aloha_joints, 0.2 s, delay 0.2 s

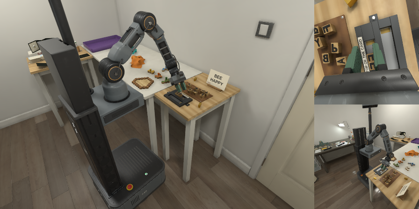R joints 6 43 112 -62 45 -32, 458 -162 66, -7 -62 -78, -98 18 -5, 28. Torso joints 513. Base. Camera -316 -840 702, 51 63 -59, 75 -66 -5
[0.112, 0.744, 1.960, -1.081, 0.780, -0.560, 0.29, 0.513, 0.000, 0.000, 0.000]

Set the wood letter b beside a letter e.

[0.318, 0.748, 1.762, -0.617, 0.658, -0.557, 0.29, 0.513, 0.000, 0.000, -0.001]
